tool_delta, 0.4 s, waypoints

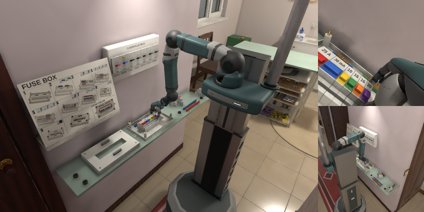R -9 869 1173, -9 100 -4, -73 -3 68, 25, tips 16 19 124, 16 73 125, 6 45 63. Base. Camera 936, 1 56 83, 100 -3 0

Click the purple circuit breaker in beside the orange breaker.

R500500498501498500486t502523494i502477494m500500500 B500500500
